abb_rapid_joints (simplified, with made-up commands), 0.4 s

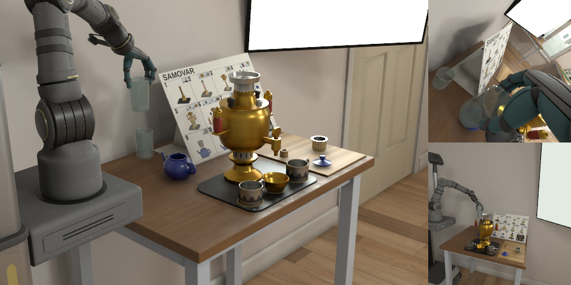R joints -78 14 -45 105 -23 38 57, 463 239 287, 1 0 -100, 100 -8 1, 51, tips 13 7 104, 20 71 105, 5 71 105. Torso joints 567. Base. Camera -635 -1058 730, 69 64 -35, 68 -74 -1
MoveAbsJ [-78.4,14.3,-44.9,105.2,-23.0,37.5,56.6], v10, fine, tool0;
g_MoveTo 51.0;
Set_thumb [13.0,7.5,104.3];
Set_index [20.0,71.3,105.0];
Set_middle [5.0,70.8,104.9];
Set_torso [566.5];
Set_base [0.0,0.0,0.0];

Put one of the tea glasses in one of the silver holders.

MoveAbsJ [-70.1,5.7,-45.8,100.5,-13.5,41.2,28.8], v200, fine, tool0;
g_MoveTo 36.2;
Set_thumb [12.8,17.9,103.6];
Set_index [19.1,67.4,104.7];
Set_middle [5.1,65.4,104.1];
Set_base [0.1,0.2,0.0];
